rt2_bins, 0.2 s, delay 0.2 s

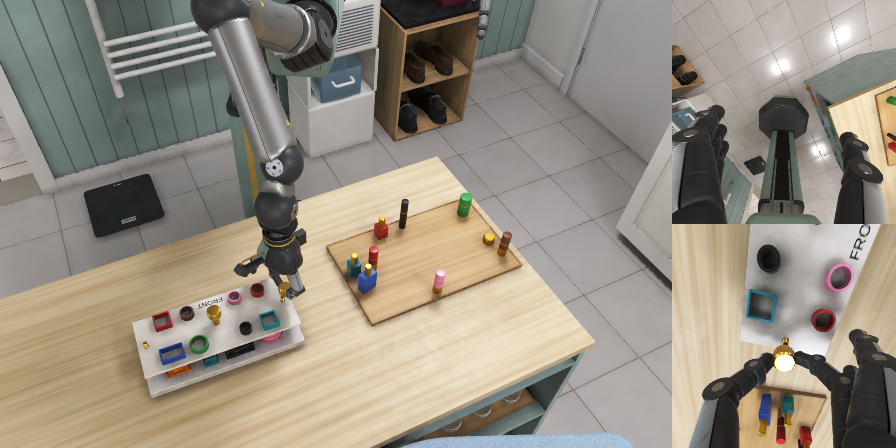R 86 -709 112, 1 0 -100, -72 70 -1, 20, tips 0 -20 145, 23 79 145, 0 18 146, -23 78 145. L 484 29 315, 0 0 -100, 0 -100 0, 126, tips 0 76 145, 23 -74 147, 0 -74 147, -23 -74 147. Base. Camera 256 -1425 1122, -6 66 -75, 100 10 0

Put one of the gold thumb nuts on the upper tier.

0 128 128 128 128 128 128 244 128 128 128 128 128 128 128 128 128 128 128 128 128 128 128 128 128 128 0 128 128 128 128 128 128 128 128 128 128 128 128 128 128 128
